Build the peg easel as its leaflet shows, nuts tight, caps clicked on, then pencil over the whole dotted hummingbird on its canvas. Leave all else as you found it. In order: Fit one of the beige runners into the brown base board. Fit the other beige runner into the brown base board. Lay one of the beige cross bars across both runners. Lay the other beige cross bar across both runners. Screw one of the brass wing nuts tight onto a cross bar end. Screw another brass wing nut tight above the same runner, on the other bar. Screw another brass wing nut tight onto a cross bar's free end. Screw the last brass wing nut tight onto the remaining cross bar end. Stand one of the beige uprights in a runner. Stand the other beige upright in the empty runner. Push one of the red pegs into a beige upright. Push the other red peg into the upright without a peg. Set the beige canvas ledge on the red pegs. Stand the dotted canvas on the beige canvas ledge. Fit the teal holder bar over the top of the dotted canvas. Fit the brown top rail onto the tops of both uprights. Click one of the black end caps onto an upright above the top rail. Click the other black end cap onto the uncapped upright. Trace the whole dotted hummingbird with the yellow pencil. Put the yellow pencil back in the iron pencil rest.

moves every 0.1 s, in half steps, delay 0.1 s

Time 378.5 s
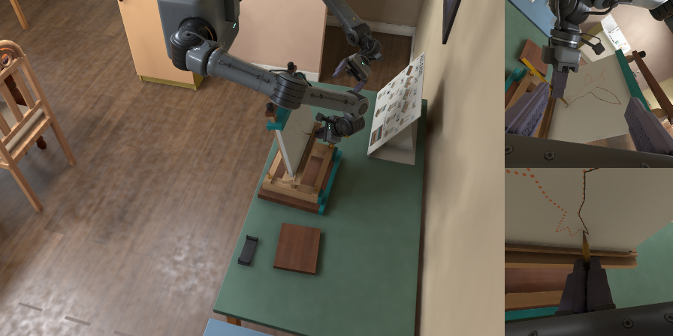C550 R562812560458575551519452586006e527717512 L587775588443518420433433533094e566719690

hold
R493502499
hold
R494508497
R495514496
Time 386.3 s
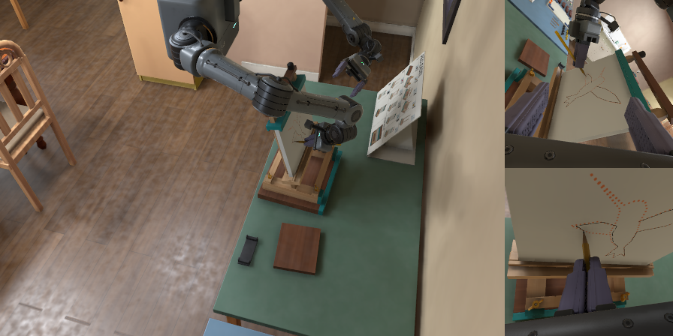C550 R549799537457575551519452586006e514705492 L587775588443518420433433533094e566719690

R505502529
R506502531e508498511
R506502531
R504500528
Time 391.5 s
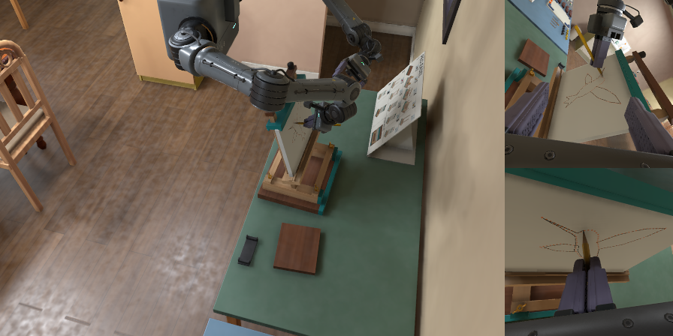C550 R548784547458575551519452586006e512698489 L587775588443518420433433533094e566719690

R502504517
R504510516
R505516518
R506520515
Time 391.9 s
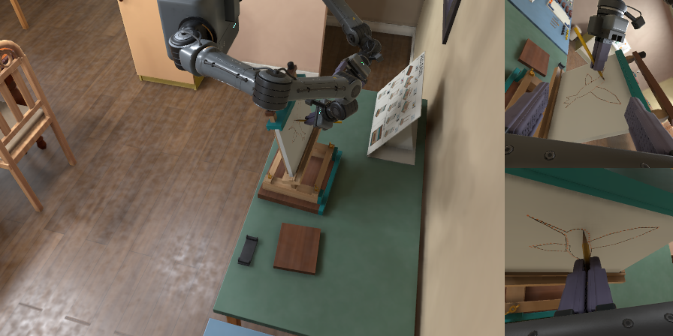C550 R550784550457575551519452586006e514699491 L587775588443518420433433533094e566719690

R505522509
R504524507
R505526509
R506524511
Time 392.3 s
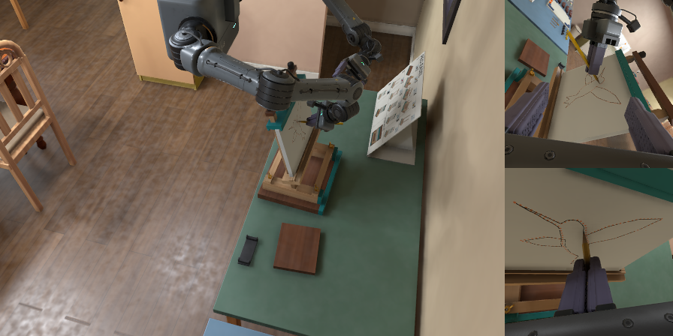C550 R551788552457574551519452586006e516702494 L587775588443518420433433533094e566719690

R507522512
R505522513
R506522511
R503520510
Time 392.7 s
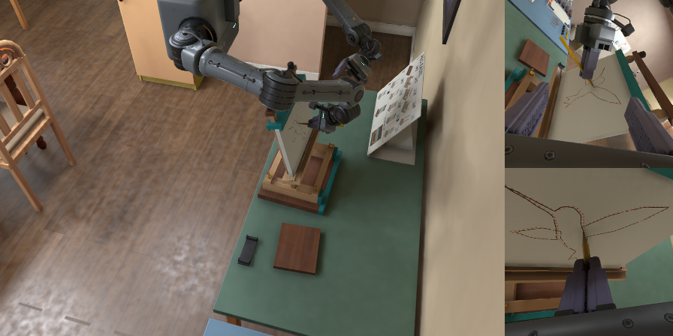C550 R554793554457574551519452586006e519704497 L587775588443518420433433533094e566719690

R502516508
hold
hold
hold
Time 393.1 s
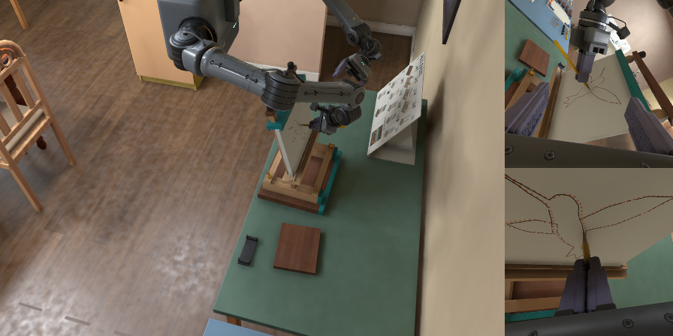C550 R555795555457574551519452586006e520706499 L587775588443518420433433533094e566719690

R497502506
R499502507
R503500505
R509498500
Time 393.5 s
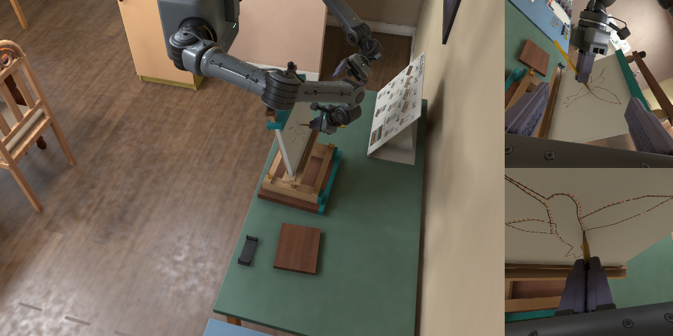C550 R555795556457575551519452586006e520706499 L587775588443518420433433533094e566719690

R517494493
R522494490
R515496494
hold
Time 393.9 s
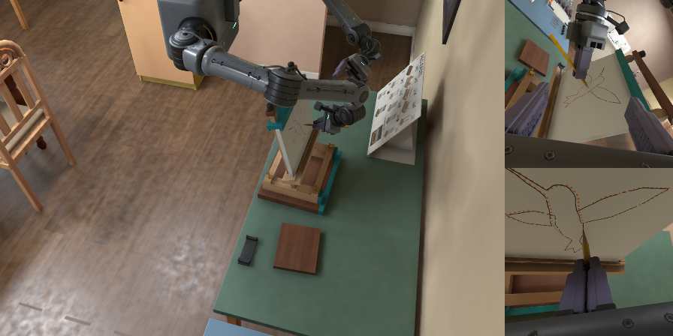C550 R559794555457574551519452586006e522705502 L587775588443518420433433533094e566719690

hold
R501496506
R501490513
R499482523e499486503
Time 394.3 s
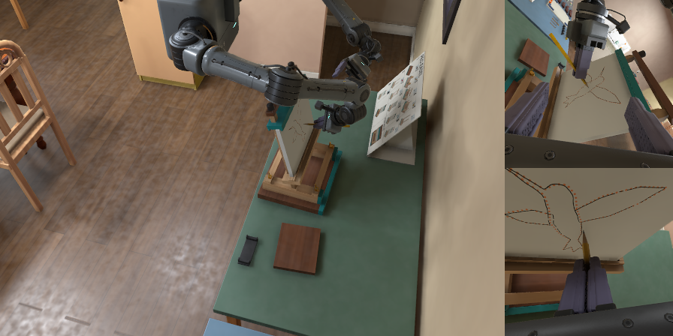C550 R559794555457574551519452586006e522705502 L587775588443518420433433533094e566719690

R499476532
R500472537
R499472539
R500470541
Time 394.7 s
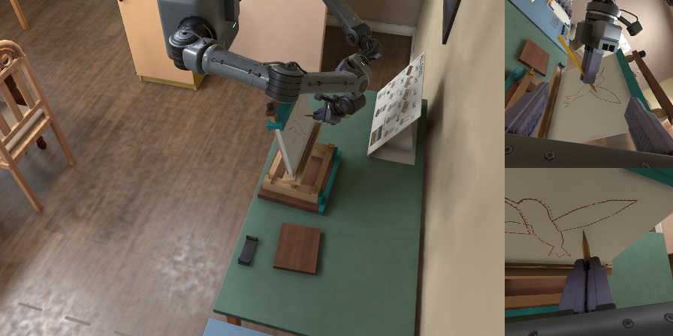C550 R559788563457575551519452586006e523703503 L587775588443518420433433533094e566719690

R499470539
R498476533
R496484525
R494494515
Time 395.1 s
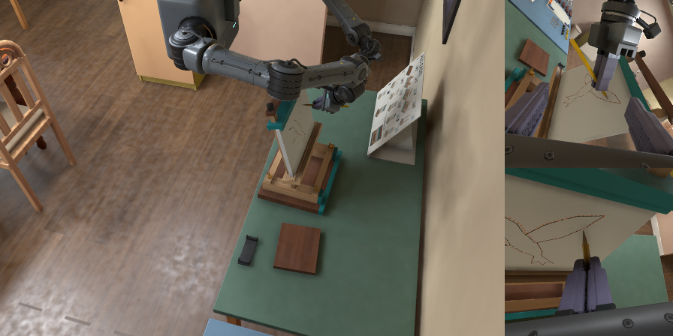C550 R558783570457575551519452586006e524701504 L587775588443518420433433533094e566719690

R492500507
hold
R495502503
hold
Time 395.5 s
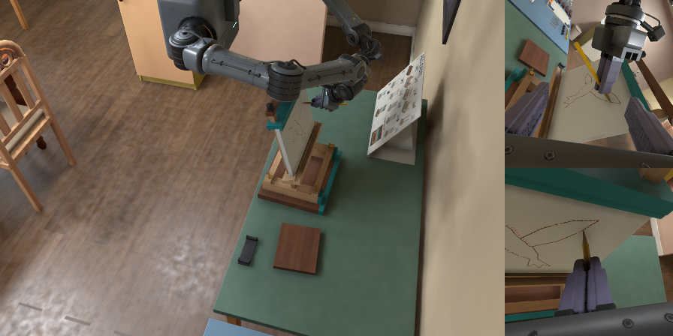C550 R557782572458575551519452586006e523702503 L587775588443518420433433533094e566719690

hold
R495508496
R494514489
R494518485
R495516487
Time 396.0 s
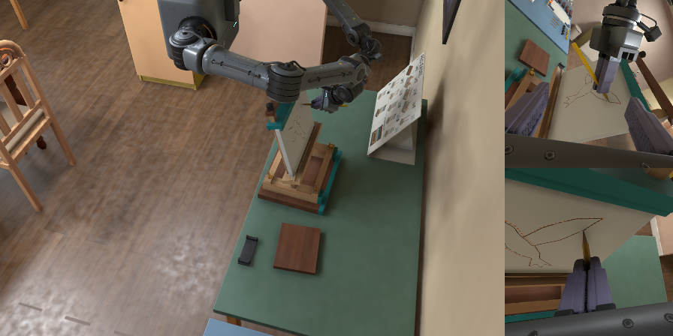C550 R557784570458574552519452585006e523702503 L587775588443518420433433533094e566719690

R496512493
R496506497
R502502499
R507498496
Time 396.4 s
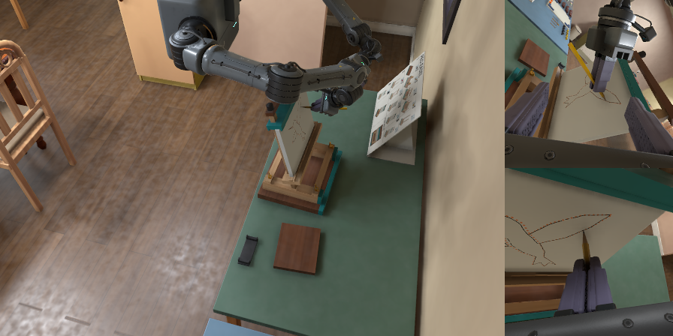C550 R557785569458574551519452585006e523703503 L587775588443518420433433533094e566719690

R517494493
R523492492
hold
R504500498
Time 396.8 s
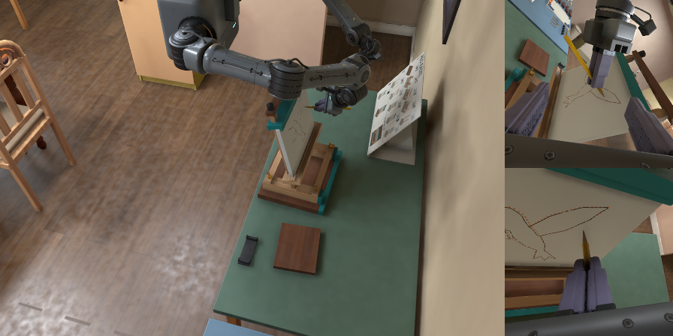C550 R561784568457574551519452586006e524702505 L587775588443518420433433533094e566719690

hold
R500500500
R500500500
R497504495
R495510487
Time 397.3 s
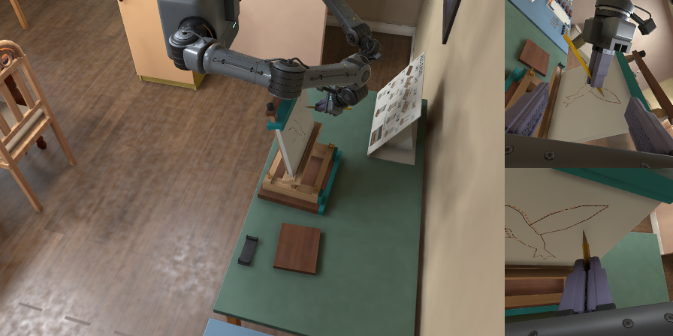C550 R561784568457574551519452586006e525702506 L587775588443518420433433533094e566719690

R492520477
R489528467
R486532462e487502484
R486532462e489504483
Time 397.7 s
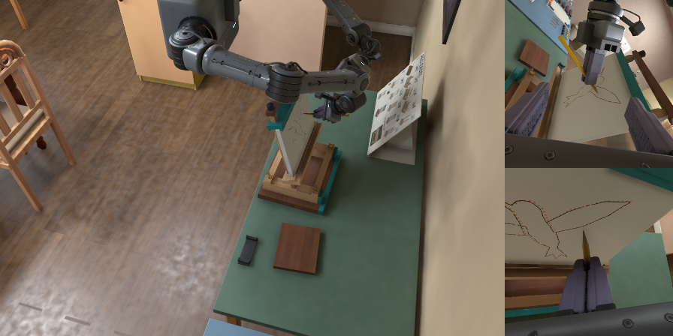C550 R559789562457574551519452586006e523703503 L587775588443518420433433533094e566719690

R486526467
R487522475
R489514488
R490506499
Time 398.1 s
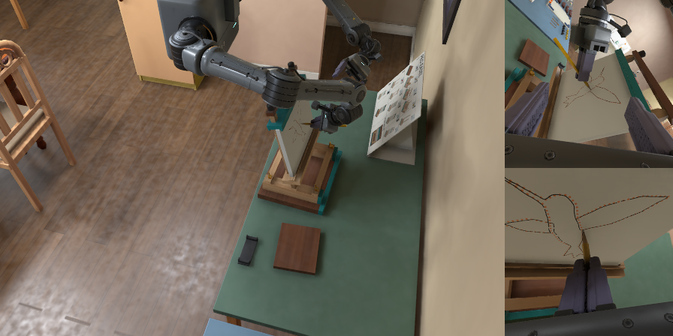C550 R556795555457574551519452586006e521705500 L587775588443518420433433533094e566719690

R495502503
R495502503
hold
hold
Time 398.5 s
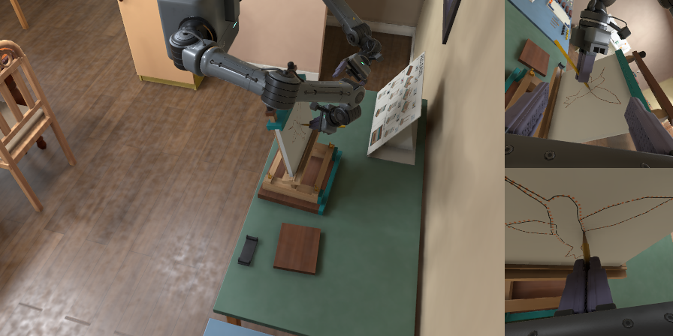C550 R555795556457575551519452586006e520705499 L587775588443518420433433533094e566719690

R493494499
R488486495
R485478493
R484476491
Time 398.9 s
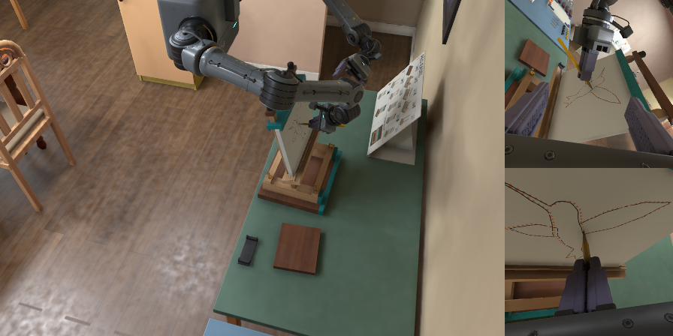C550 R554793555458575551519452586006e519705497 L587775588443518420433433533094e566719690

R484476491
R485476493
R485476494
R486480496
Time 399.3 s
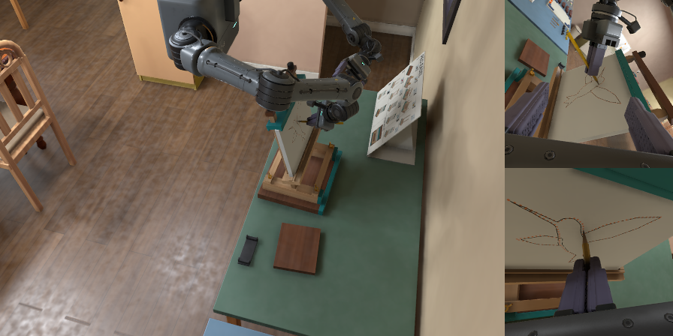C550 R552788553458575551519452586006e516702493 L587775588443518420433433533094e566719690

R488486495
R489490492
R488492491
R491494491
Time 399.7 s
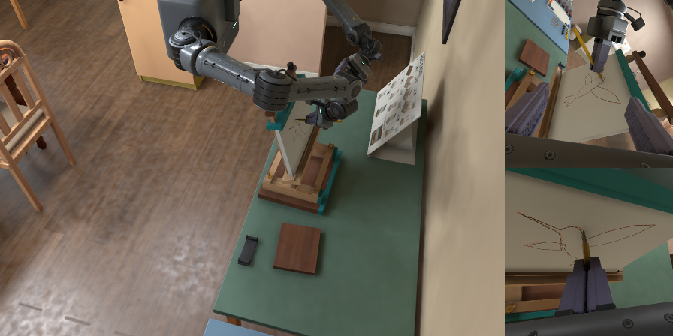C550 R550784551458575551519452586006e514700491 L587775588443518420433433533094e566719690

hold
hold
R502500499
R508498498
